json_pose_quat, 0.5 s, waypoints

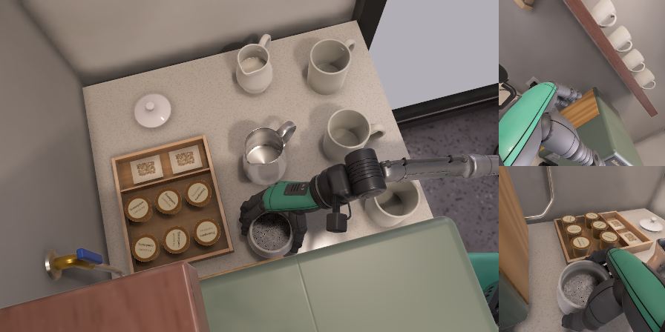R 526 -504 46, 46 32 -83, 61 -79 3, 78, tips 16 1 125, 21 93 125, 3 96 125, -13 92 121, -27 89 109. L 468 115 488, 11 -99 -2, -99 -11 1, 96, tips 15 12 123, 21 -106 124, 4 -106 125, -13 -107 122, -28 -104 102. Camera 598 -383 889, -12 -29 -95, -86 51 -5
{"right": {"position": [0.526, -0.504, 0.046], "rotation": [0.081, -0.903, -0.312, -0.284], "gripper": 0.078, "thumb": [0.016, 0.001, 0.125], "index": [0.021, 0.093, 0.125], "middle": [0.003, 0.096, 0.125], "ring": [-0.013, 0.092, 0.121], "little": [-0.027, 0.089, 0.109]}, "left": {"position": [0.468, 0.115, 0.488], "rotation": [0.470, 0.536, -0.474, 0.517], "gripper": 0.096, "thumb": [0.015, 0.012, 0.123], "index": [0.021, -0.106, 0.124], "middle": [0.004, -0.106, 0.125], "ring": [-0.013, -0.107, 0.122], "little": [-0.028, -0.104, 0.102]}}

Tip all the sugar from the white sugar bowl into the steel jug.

{"right": {"position": [0.510, -0.535, 0.137], "rotation": [0.040, -0.913, -0.347, -0.209], "gripper": 0.064, "thumb": [0.016, 0.038, 0.121], "index": [0.020, 0.072, 0.125], "middle": [0.004, 0.084, 0.125], "ring": [-0.012, 0.086, 0.121], "little": [-0.027, 0.092, 0.109]}, "left": {"position": [0.467, 0.115, 0.489]}}
